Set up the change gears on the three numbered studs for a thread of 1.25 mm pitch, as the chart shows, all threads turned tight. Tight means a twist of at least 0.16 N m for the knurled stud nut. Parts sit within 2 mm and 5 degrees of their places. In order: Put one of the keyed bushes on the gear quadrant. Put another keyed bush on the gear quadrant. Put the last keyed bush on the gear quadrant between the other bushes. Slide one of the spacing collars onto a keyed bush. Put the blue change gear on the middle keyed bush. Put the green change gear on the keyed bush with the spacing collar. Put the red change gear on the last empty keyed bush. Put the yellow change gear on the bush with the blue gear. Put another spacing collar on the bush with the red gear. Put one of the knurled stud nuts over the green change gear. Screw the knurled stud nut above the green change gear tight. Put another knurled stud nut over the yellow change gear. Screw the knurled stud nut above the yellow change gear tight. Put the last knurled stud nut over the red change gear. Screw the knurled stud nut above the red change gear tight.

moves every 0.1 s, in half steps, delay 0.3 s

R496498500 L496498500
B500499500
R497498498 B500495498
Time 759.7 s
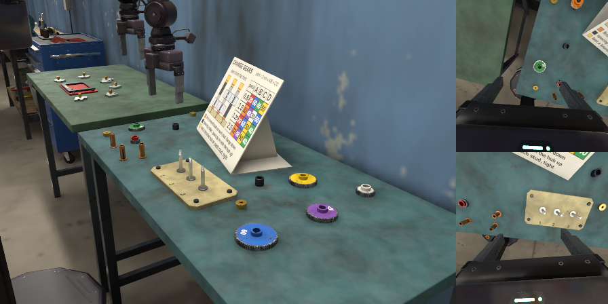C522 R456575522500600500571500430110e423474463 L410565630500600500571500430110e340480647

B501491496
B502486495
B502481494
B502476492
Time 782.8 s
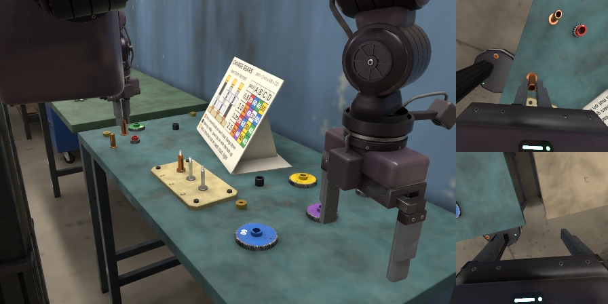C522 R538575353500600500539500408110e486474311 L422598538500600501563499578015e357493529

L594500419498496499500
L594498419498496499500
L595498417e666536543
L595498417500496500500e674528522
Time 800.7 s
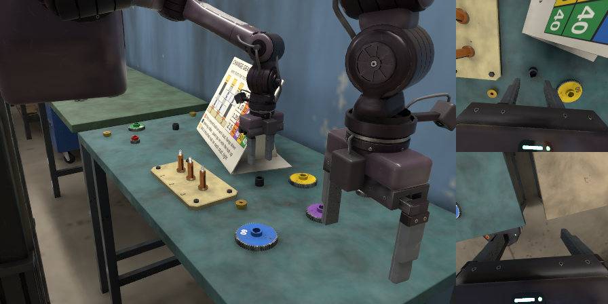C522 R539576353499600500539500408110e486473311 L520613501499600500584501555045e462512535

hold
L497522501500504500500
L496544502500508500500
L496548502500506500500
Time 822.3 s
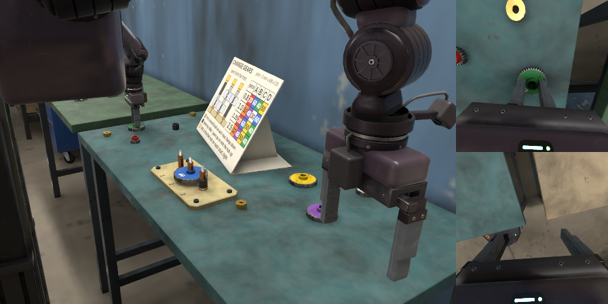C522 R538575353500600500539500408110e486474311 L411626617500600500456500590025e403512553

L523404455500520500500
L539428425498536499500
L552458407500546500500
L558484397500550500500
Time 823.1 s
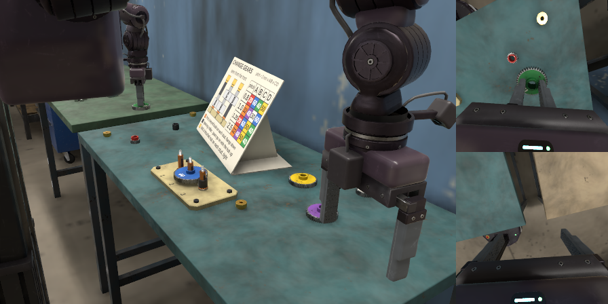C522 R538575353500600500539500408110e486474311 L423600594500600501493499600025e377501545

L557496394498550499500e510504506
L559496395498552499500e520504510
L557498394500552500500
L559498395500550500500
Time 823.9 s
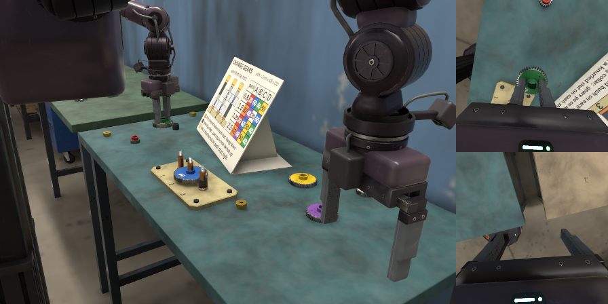C522 R538575353500600500539500408110e486474311 L450600547500600501567499574025e381501547

L557496394500550500500e612502524
L556496396498550499500e625498510
L558496397498552499500
L555498398500550500500
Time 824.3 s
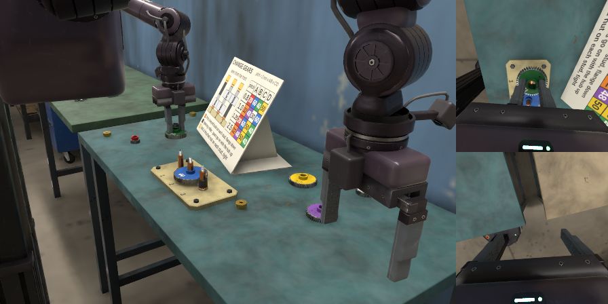C522 R538575353500600500539500408110e486474311 L463600523500600501591500542025e399502553

L553498401500548500500
L551500409498546499500
L533510434498532499500
L516518465500516500500
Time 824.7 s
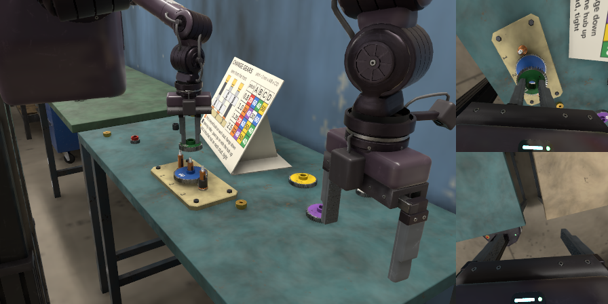C522 R539575353500600500539500408110e486474311 L475600500500600501600500504025e428503553

L505512489
L498502499498502499500
hold
hold
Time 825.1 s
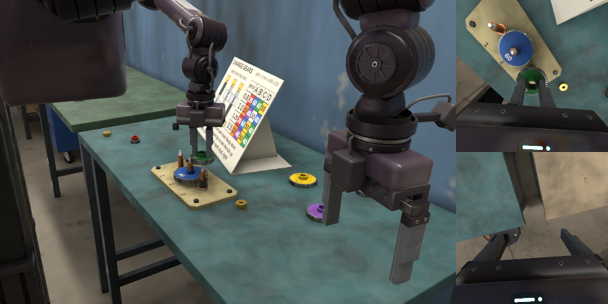C522 R539576353499600500539500408110e486473311 L482603488500600501599501483025e447506546

L497498501
hold
L496498502
L495500504
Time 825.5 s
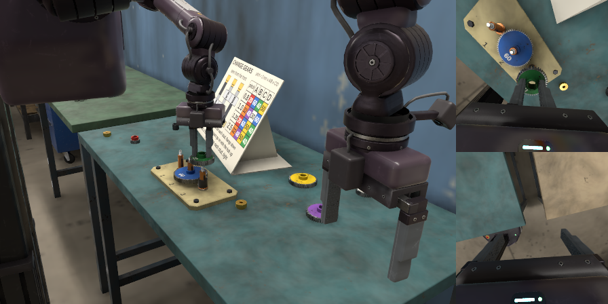C522 R538575353500600500539500408110e486473311 L482603488500600500599500483025e447506546

hold
hold
hold
hold
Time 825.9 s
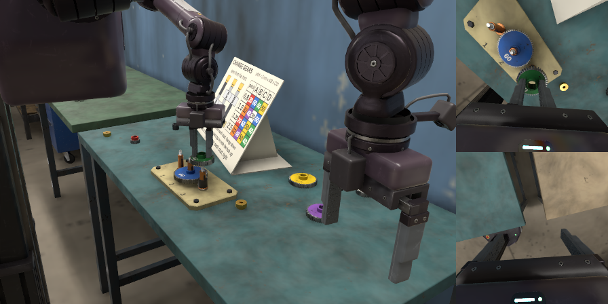C522 R539575353500600500539500408110e486473311 L482604488500600500598500483025e447506546

L499512502
L499526502501498498500
L499530502
L497528501
L497524501
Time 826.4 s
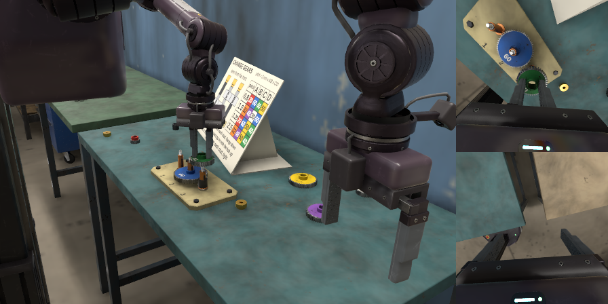C522 R539575353500600500539500408110e486473311 L482605488500600500598500483025e447507546

L497520501
L497520501
L497518501
L497510501
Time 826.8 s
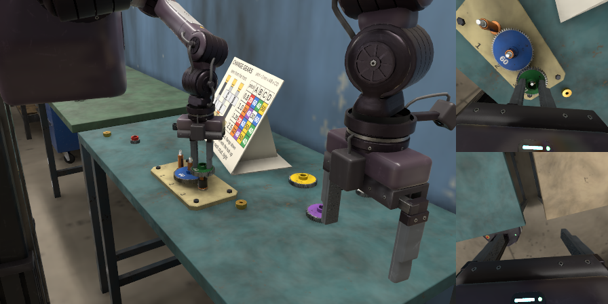C522 R539575353500600500539500408110e486473311 L482612488500600500599500484025e448511545

hold
hold
L497500501500500500513
hold
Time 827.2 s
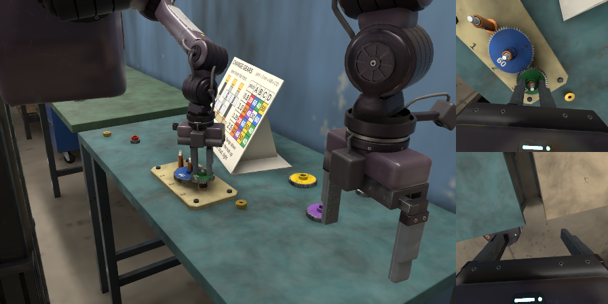C522 R539575353500600500539500408110e486473311 L482616488500600500599500484025e448513545

hold
hold
hold
hold
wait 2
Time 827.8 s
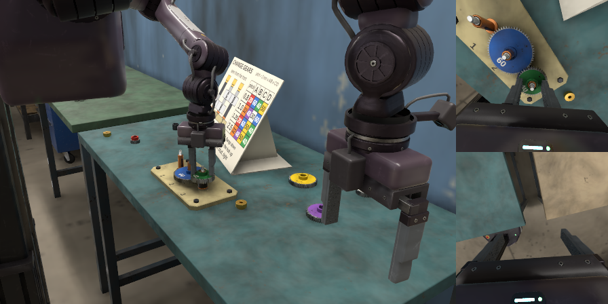C522 R539575353500600500539500408110e486473311 L482616488500600500599500484038e448513545

L497474501
L494448506500498500500e492470509
L476444532500484500500e458462526
L453452562500470500503
L436472585498460499500
L429492597498454499500
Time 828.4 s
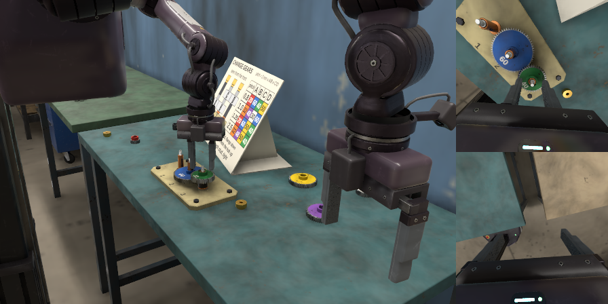C522 R539575353500600500539500408110e486473311 L482610489500600500599500484038e447510546

L426500598500452500500
L427500596502452501500
L428500595501452503500
L429500597499452502500
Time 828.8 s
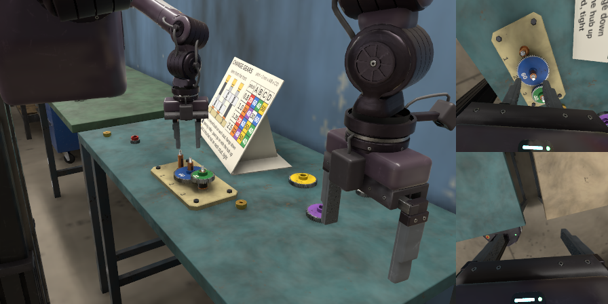C522 R538575353500600500539500408110e486473311 L470603506501600500599499513041e421504554

L428500599500452500500
L426500598500452500503
L429500597502452501500
L429500597502452501500e437500464
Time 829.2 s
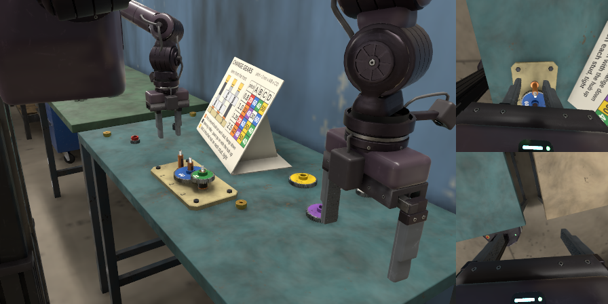C522 R539575353500600500539500408110e486474311 L455603528500600500587500549041e392502551

L430500596500452500500e448504466
L430498596500452500500e462500474
L429500597502454501500e475496483
L431506594502454501500e489500491
